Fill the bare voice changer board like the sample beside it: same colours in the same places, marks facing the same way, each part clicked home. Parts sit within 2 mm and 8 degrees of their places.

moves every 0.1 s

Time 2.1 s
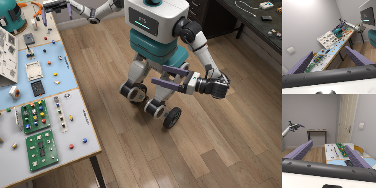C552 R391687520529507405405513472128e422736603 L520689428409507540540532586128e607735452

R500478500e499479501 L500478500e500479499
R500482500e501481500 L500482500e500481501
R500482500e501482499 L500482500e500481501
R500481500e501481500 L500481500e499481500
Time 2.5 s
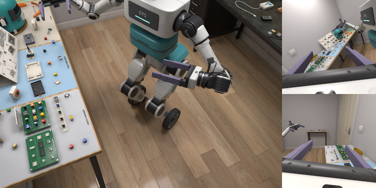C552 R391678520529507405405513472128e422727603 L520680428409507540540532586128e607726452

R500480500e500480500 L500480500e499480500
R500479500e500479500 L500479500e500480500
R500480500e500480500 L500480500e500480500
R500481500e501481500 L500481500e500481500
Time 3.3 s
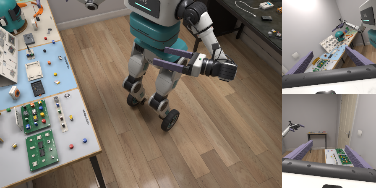C552 R391661520529507405405513472128e423709604 L520663428409507540540532586128e607708452

R500494500e502493499 L500495500
hold
L500499500
hold
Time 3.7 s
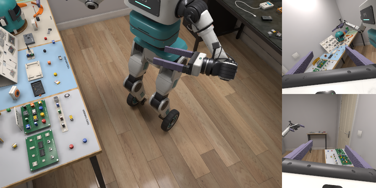C552 R391661520529507405405513472128e423707603 L520663428409507540540532586128e607706453

hold
hold
B502500503
B508500510
B515500520
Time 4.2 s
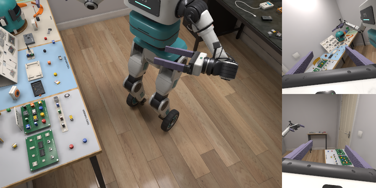C552 R391660517530507405405513471128e421707601 L521662427408507539539532586128e607706453

B522501529
R500500498 L500501499 B529501538
B535501546
L500500499 B540502553
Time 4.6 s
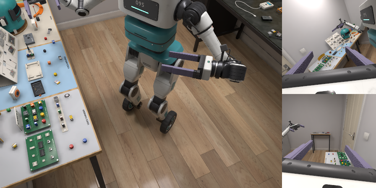C552 R387660492541507409409513460128e408707579 L526662417404507528529532590128e610706453

B545503560
R501500499 B549503566
L501501499 B553503570
R500500499 B556504574
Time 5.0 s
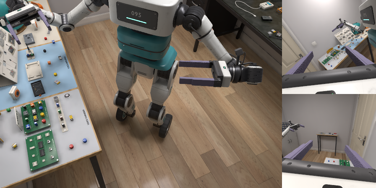C552 R388660447558507419419513443128e391707537 L539662402401507508510532594128e614706453

B558504577
R501500499 B559504579
B559505579
R500500500500500500500 B559505579
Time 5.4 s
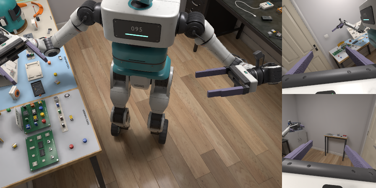C552 R401661394576507435435513425128e382707482 L559662387402507484487532594128e619706455

B558504577
B556504574
B553504570
B549503566
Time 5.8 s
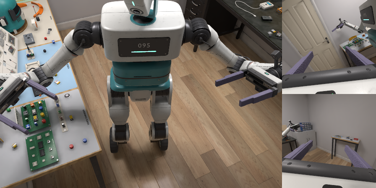C552 R425661348589507455454513412128e387707429 L580663377408507462466532589128e623706457

B544502560
L499499501 B539502553
B534502546
B529501538
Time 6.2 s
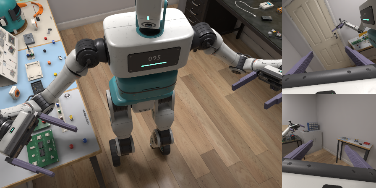C552 R449661319595507471470513405128e397707392 L597663374415507447452532582128e625706460

R499499501 B522500530
L499499500 B515500520
R498500502 B508500511
L499500500 B503500502
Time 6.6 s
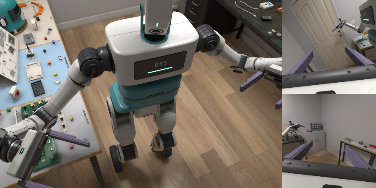C552 R460661308597507477476513404128e403707378 L604662373419507441446532578128e626706461

L499500500 B500500494
B500500487
B502500480
B503500473
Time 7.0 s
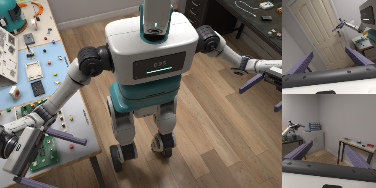C552 R455661310596507473473513405128e401707382 L601662370417507444449532580128e627706456

R499500500 L500500499 B503500467
B503500461
L499500500 B503500455
B504500449
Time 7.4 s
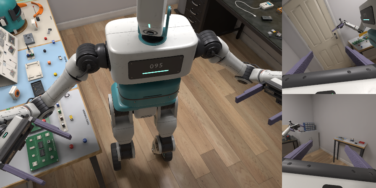C552 R440661316592507462461513409128e396707394 L592662358411507455459532585128e629706441

R499500500 B505500443
B505499438
B505499434
L499499500 B505500430
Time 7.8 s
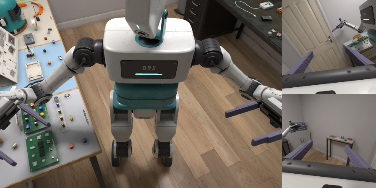C552 R418661329583507445445513418128e389707414 L576663341404507472476532592128e627706416

R500500500500501500500 B505500427
B505500424
L500500500 B506499421
L500500500500500500500 B506499420
